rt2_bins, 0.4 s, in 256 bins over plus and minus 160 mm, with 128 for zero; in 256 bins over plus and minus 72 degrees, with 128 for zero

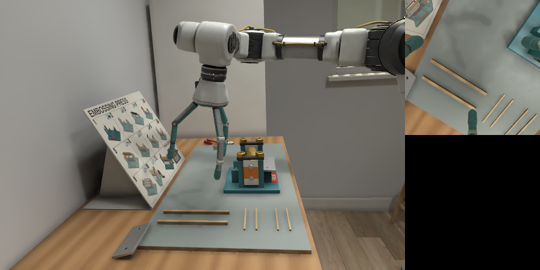R 553 -106 122, 17 -9 -98, -97 15 -18, 153, tips 0 -83 200, 71 42 199, -72 42 200. Base. Camera 556 721 379, -1 -97 -23, -100 2 -6

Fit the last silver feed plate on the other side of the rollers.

0 189 178 105 131 129 128 31 128 128 128 128 128 128 128 128 128 128 128 128
